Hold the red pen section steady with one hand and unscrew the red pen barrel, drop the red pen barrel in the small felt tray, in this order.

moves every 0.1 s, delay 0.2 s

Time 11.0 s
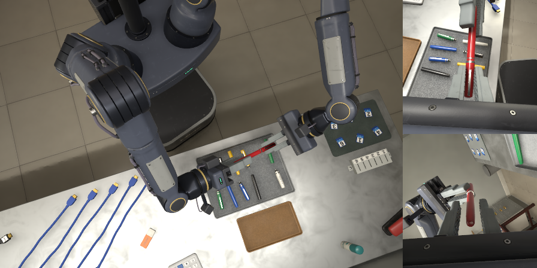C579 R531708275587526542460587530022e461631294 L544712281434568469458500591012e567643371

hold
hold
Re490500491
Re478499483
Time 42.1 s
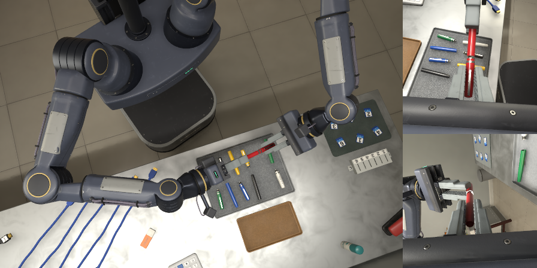C579 R530708274587525542473596498019e401696258 L544712281433568469457500590012e567643371

R499499502
hold
R500499502514504507500
R500499502534509517500
R500499501546513523500
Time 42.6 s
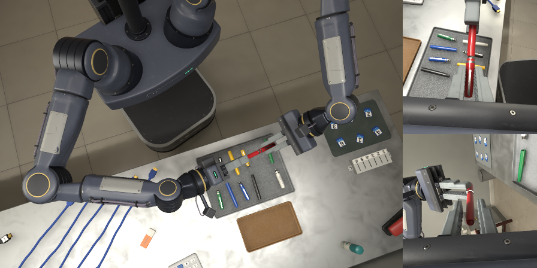C579 R530708274587525542472596501021e400694258 L544712281434568469457500590012e567643371

R499500501548514524500
R499500501548514524500
R500499501548514524500
R500499501548514523500
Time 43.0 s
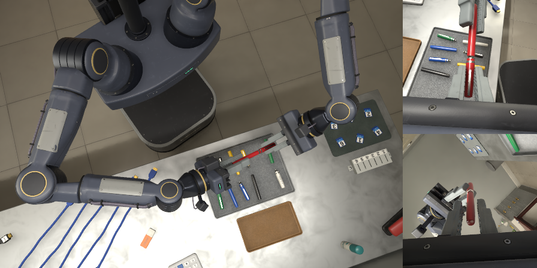C579 R530708274587525542452560563021e401684258 L544712281434568469457500590012e567643371

R500499501549514524500
R499499501549514524500
R500499501549514525500
R500500501548514524500
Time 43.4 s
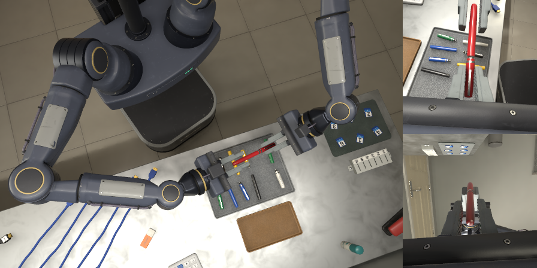C579 R530708274587525542460486591021e403674258 L544712281433568469457500590012e567643371

R500499501547514523500
R499499501548514524500
R499499501549514524500
R500499501549514524500
